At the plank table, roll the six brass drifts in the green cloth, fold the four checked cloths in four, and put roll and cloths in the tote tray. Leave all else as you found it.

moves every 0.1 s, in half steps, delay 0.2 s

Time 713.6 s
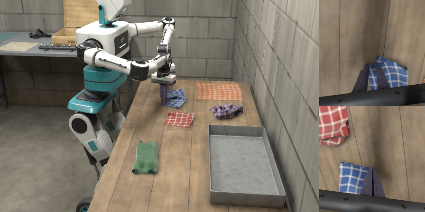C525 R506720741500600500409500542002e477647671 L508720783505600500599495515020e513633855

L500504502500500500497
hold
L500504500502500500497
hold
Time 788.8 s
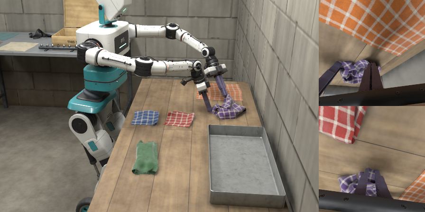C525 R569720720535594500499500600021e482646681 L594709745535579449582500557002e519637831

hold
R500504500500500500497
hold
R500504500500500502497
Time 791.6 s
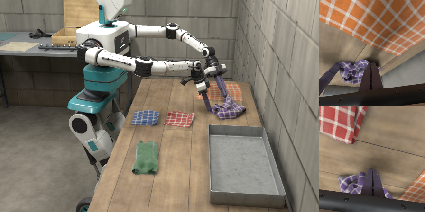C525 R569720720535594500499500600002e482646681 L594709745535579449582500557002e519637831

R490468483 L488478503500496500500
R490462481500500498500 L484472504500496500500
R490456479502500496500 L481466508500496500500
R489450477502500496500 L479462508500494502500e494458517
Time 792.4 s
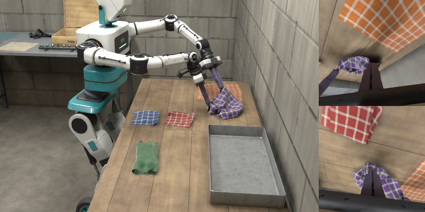C525 R565703712539592501498500600002e477639670 L587697747540578452577500564002e517626838

R498444480501498494500 L476458505502488502500
R498446480500498496500e486472482 L476456505502488500500
R498444484500498496500e488468487 L476456505500490500500
R498444486499498494500 L477456507500488500500
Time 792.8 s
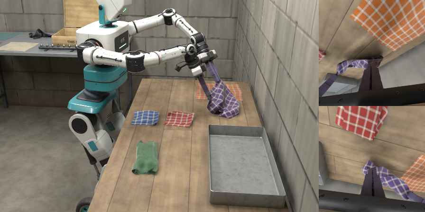C525 R564691708544590502497500600002e474634664 L582687748543579457571500571002e515617840

R497444488499498494500 L477454507500490500500
R495444489501498494500 L476452505500490500500
R493446495501498494500 L477450507500492502500e485464508
R494446499499498494500 L477448509500492502500
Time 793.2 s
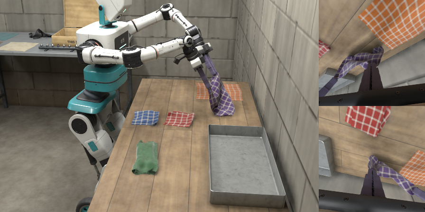C525 R563678705548588502496500600002e471628661 L576677750547579460565500576002e512609842

R494444501499498494500 L477448511500492500500
R492446503501498494500 L477448511500492500500
R490446503501498494500 L477448511500492500500
R489450507499498494500 L476452515500492500500
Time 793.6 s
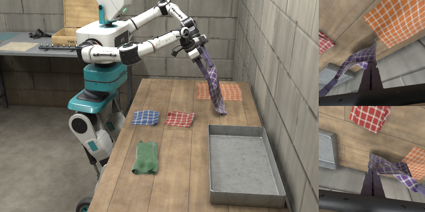C525 R562668704551586503494500600002e468624658 L572667751549579463560500580002e508602844

R486454516500498496500 L473456523502494502500e476474517
R482458522500496498500 L471460530502496504500e474476521
R479466531500496502500 L470466536503498506500
R476472537500498504500 L468474540505498507500
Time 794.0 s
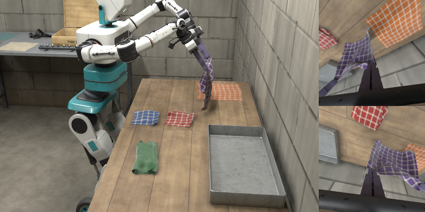C525 R559655707555584504492500600002e466620658 L565655756551579466556500583002e504597848

R475480541499498506500e506476517 L469482544505500507500
R474484539e506476517 L471486544505500505500
R478488535500498504500 L476488539505500505500
R481490530500498504500 L482488532503500506500
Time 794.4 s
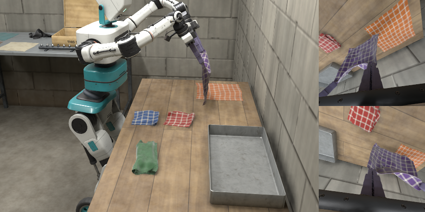C525 R554649715552585505490500599002e467615661 L559650765547582468555500583002e499595855

R485492524500498504500 L483492524502500504500
R488494518 L486494520502500502500
R493496511 L493496511
L498500502500498502500
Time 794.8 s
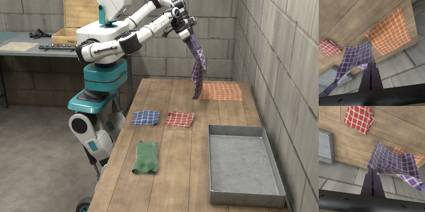C525 R550648721550586506489500599002e468612663 L555648771545584470555500583002e496595861

hold
hold
hold
hold
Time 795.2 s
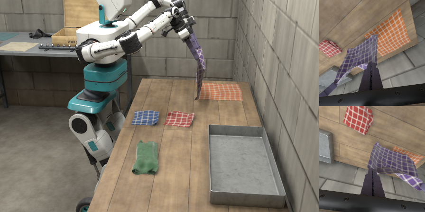C525 R549647722550586506489500599002e469612664 L554647772544585471555500584002e495595862

hold
hold
hold
hold
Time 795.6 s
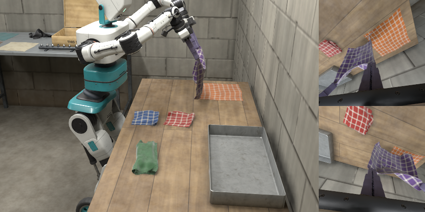C525 R549647722550586506489500599002e469612664 L554647773544585471555500584002e495595862

hold
hold
hold
hold
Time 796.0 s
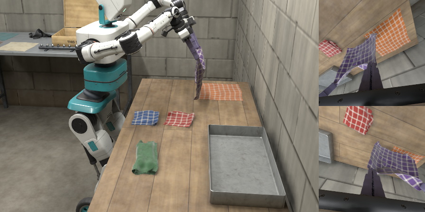C525 R549647722550586506489500599002e469612664 L554647773544585471555500584002e495595862

hold
hold
hold
hold
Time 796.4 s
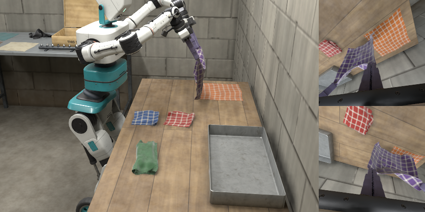C525 R549647722550586506489500599002e469612664 L554647773544585471555500584002e495595862

hold
hold
hold
hold
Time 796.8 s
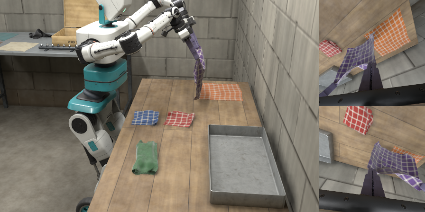C525 R549647722550586506489500599002e469612664 L554647773544585471555500584002e495595862

hold
hold
hold
hold
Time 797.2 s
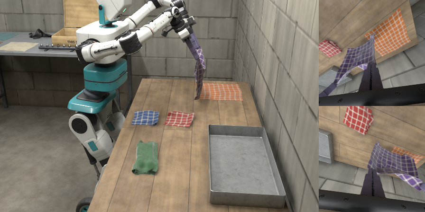C525 R549647722550586506489500599002e469612664 L554647773544585471555500584002e495595862

hold
hold
hold
hold
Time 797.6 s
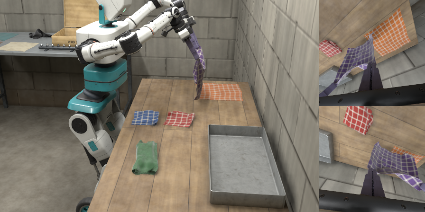C525 R549647722550586506489500599002e469612664 L554647773544585471555500584002e495595862

hold
hold
hold
R492508503500498502500 L493506507
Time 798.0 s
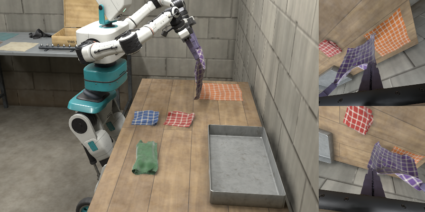C525 R549647722550586506489500599002e469612664 L554647773544585471555500584002e495595862

R483518506 L485516514502502500500
R475524509498496502500 L478524519502504502500
R471530509498494502500 L470530522500504504500
R467534508 L466534518502504504500e489510523
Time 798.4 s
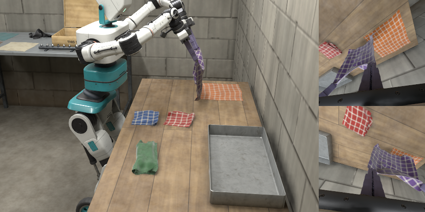C525 R547650723549587507487500599002e468613663 L552650774544585471556500583002e495596863

R465534508500498504500 L463534514505502505500e490504515
R462534504 L461534509505500505500e495504509
R460538503498500504500 L460536507505500507500e499504506
R460538503499500506500 L462538504505500507500e500502502
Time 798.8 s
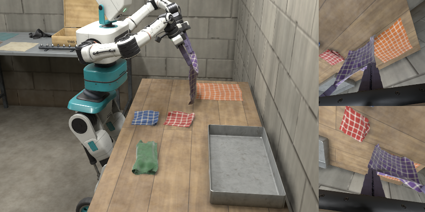C525 R539657725547588508485500599002e467616660 L544657778540587471558500582002e493599868

R462536502 L462538504505500507500
R462538504500500504500 L462538502505500507500
R462538504499500506500e493506489 L464538504505500507500
R464538502499500506500 L464538504505500507500
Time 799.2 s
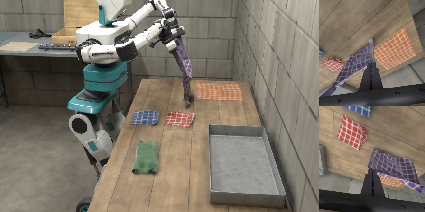C525 R531665726545589507485500599002e465618657 L535665779536590474558500582002e493600869

R464538502499500506500 L464540504505500507500
R464540502 L464540502507500507500
R466540502498500504500 L464538502507500507500
R464540504499500506500 L464538504505500507500
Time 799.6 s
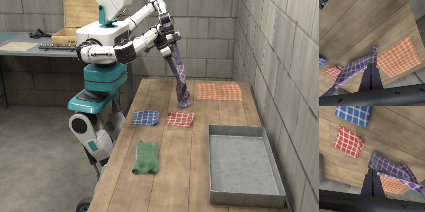C525 R522674727541591506485500599002e464621654 L528674780531592478558500582002e494601869

R464538504 L464540504505500509500e509498487
R464538502498500504500 L464540504505500509500
R464540502499500506500 L464538502505500507500
R464540502499500506500 L464538504507500509500
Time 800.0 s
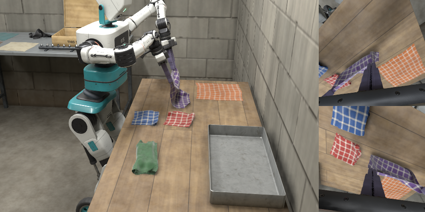C525 R515682727539592506485500599002e463624653 L520683781525595482558500582002e496601866

R464540502499500508500 L464540504507500511500
R464538502499500508500 L464540502507500511500
R464538504499500506500 L464540504507500511500
R464538504499500506500e500512500 L462538504507500511500e517500472
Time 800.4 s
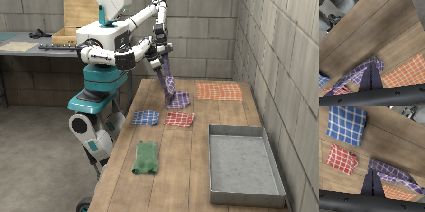C525 R507691728534594505485500599002e463628652 L512691781518597487558500582002e499601862

R464540502499500508500e502512502 L464538502507500509500
R464540502499500506500e502514500 L464538502507500509500
R462540502499500506500 L462538504507500511500
R462538504499500508500 L462538504508500513500
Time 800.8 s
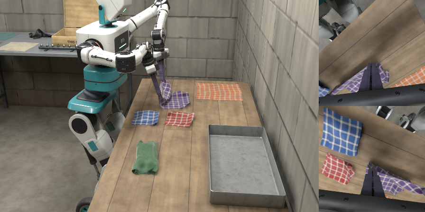C525 R499700729529596504485500599002e464631652 L503700782511599492558500581002e503602856

R462536502499500508500 L462538504510500513500
R460536503499500510500 L460536503510500513500
R460536503499500512500 L460534503510498513500
R462532502497500510500 L462532504508498513500
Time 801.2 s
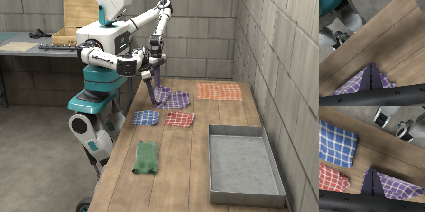C525 R490708730524597504485500599002e464635653 L495709783501600499558500581002e508605849

R464530502497500510500 L466530504507500511500
R470524503499500508500 L470524503507500509500e513510470
R478518503499500506500 L478518503505500507500
R488510501 L488510501502500504500
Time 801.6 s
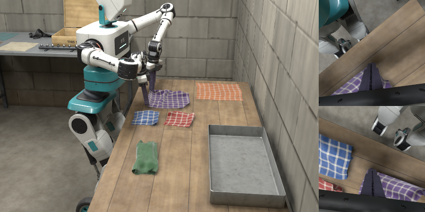C525 R482715730516599502485500599002e466640654 L487715784492600505558500582002e512609842

R496504500 L496504500
hold
hold
R504486500501498506500 L504486500498504498500
R510472499501496510500 L508472501496506498500
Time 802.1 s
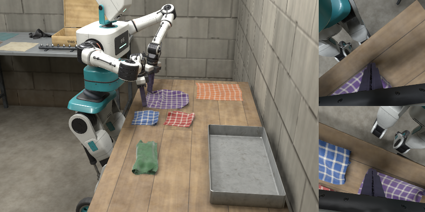C525 R480717731514599502485500599002e466642655 L485717784490599507558500582002e513610839

R514460496501494512500 L512460501492510497500
R516450496500494516500 L516450500490512497500
R516444498500494518500 L516444500490512497500
R516440498502492518500 L516442500491514495500
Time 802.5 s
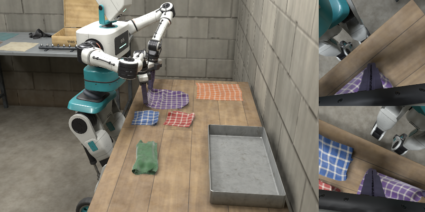C525 R481713730509600503483499599002e466638654 L486713784491600504560502580002e511608844

R516440498501492512500 L516440500494514497500e472476537
R514440496500494504500 L514440500496512498500
R514438496502496500500e496462502 L514440500498512498500
R512438497502496498500 L512438501498514498500
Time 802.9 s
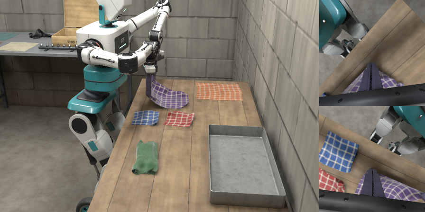C525 R485699730496600505478494597002e466632655 L490699783494600496569506572002e505603855

R512438499502496498500 L512438501498514498500
R512440499502496498500 L512438501498512498500
R510440497502494498500 L510438499498512498500
R506438497502494500500 L506438499498512500500e481484510
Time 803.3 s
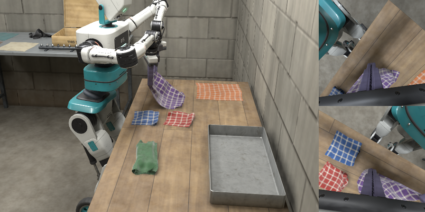C525 R488685730497600507474493596002e465625655 L493685783495600494576507565002e500600860

R500438498 L500438502498510500500
R496438498500496500500 L496438502498510500500
R494438501502496502500 L494440503498510500500
R494440501502496502500 L494442503500508502500
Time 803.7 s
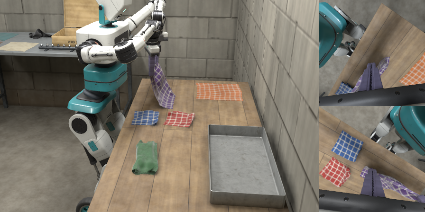C525 R489671729497600509471491595002e464619655 L494671783495600492581508558002e496598863

R496448498 L496448500500508502500
R496458498500498500500 L496456500500508500500e490486499
R496466498502498500500 L496466502500506500500e490488501
R496474498500498502500 L496474502500504500500e494492501
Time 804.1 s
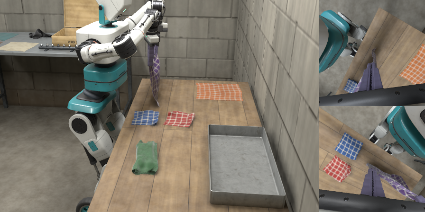C525 R488658730496599510468489594002e463614656 L493658783494599490585510552002e493596864

R498486498 L500486500e498496500
Le500498500
R502502498
hold
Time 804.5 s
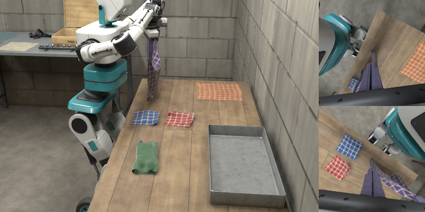C525 R487652730496599511467488594002e463611657 L492652783494599490586510549002e492594865

L500502502
L500502502500500500500
hold
hold
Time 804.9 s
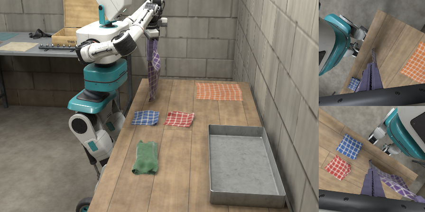C525 R487652730496599511467488594002e463611657 L492652783494599490586510549002e492594864

hold
hold
R500502498
hold
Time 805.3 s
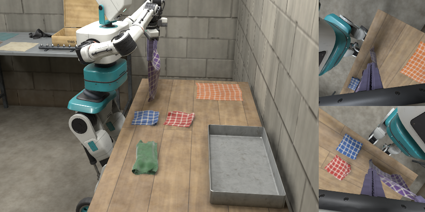C525 R487652730496599511467488594002e463611657 L492652783494599489586511549002e492594865

hold
hold
hold
hold
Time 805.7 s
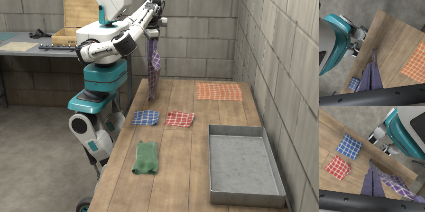C525 R487652730496599511467488594002e463611657 L492652783494599489586511549002e492594865

hold
hold
hold
hold
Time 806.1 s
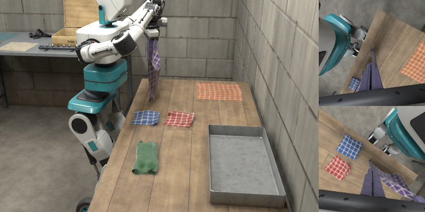C525 R487652730496599511467488594002e463611657 L492652783494599489586511549002e492594865

hold
hold
hold
hold
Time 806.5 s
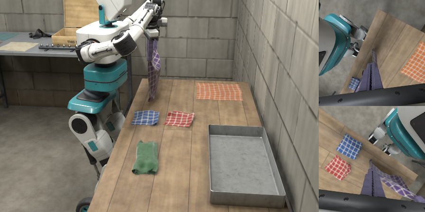C525 R487652730496599511467488594002e463611657 L492652783494599489586511549002e492594865

hold
hold
hold
hold
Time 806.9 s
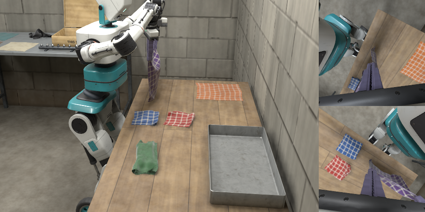C525 R487652730496599511467488594002e463611657 L492652783494599489586511549002e492594865

R490506499500500502500 L490504501502500502500
R478508501500500504500 L478508503503500506500
R468510500499500508500 L468512504501500508500
R464516500499500510500e493500493 L464516504501500510500
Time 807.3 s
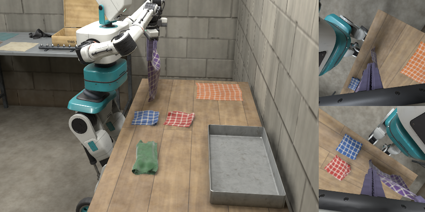C525 R486652730495599512467487594002e463611657 L491652783493599490586511549002e492594865

R478528501499500508500e497508492 L478526505501500510500
R498538498499500508500 L498538502503500508500
R516542496499500508500 L516542500503500506500
R524542497501500506500 L524542499501500506500
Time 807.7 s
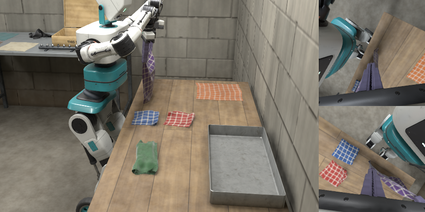C525 R480654730490599512467486593002e462612656 L485654784488599490586516549002e492595865

R528538497 L528538499e512514497
R532536496498500502500 L532536498502498502500
R534536496498500502500 L534536498
R534536494498500502500 L534536498500500502500
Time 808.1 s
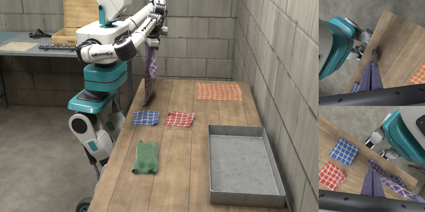C525 R484663730485598513468483593002e464618656 L489664783482598490585520549002e496599865

R532536494 L534536498
R532536496 L534536500
R534536496500500502500 L532536500502500502500
R534536496 L534534498
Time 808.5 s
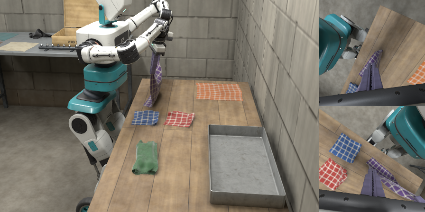C525 R491671729483598512468483593002e467622657 L496671783481598490584521549002e499602864

R534536494498502502500 L534536498
R534536494 L532536498502500502500
R534536496498500500500 L534536498e513510488
R534536496 L534536498500500502500e511510491
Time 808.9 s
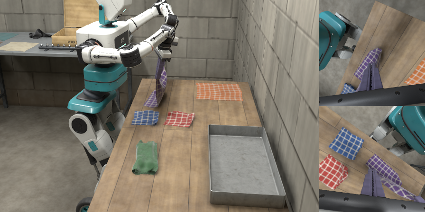C525 R497677729482597513469482593002e469626659 L503677782480598491584522549002e502606862

R534534494498500500500 L532536500
R532536494498500502500 L534534500
R534536494 L534536498502500500500
R534536496 L534536498502500502500
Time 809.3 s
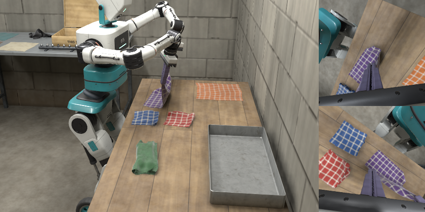C525 R506685728481597513469482593002e472630662 L510685781478597491584524549002e505609859

R534536496500500500500e512510517 L534536500
R534536494 L534536500
R534536494498500500500 L534536498500500500500
R534536494 L534536498
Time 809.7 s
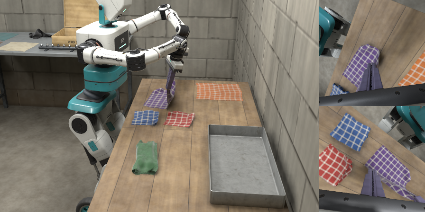C525 R513692727479597513469481593002e474633665 L518692781477597491583524549002e508613856

R534536496498500502500 L534538500502500502500
R534536494 L534536500e514512478
R534536494 L534536498
R534536494 L532536498
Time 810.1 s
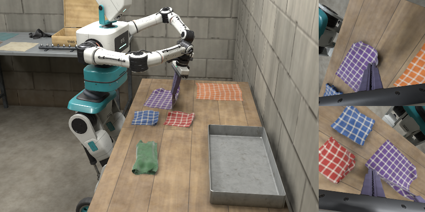C525 R520699727478597513470480593002e477636670 L525699780476597491583525549002e511617853

R536536494498500500500 L534536500
R534538496 L534536500500500500500
R534538494 L534536500
R534536494 L534536498
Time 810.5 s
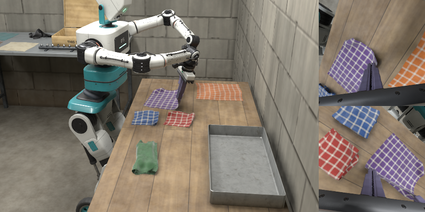C525 R527706726477596513470480593002e480639676 L532706779475597492583526549002e514621848

R532532494 L530534499
R528530495 L528532501
R524526495 L524526499
R519524494 L520522500
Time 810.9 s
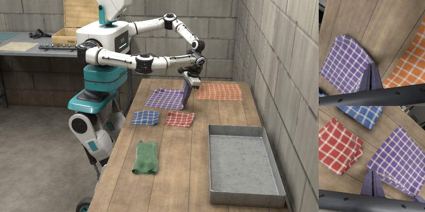C525 R534712726476596513470480593002e483643683 L539713779475596491583526549002e516626844

R511516495 L512514501
L504508502502500500500
hold
hold
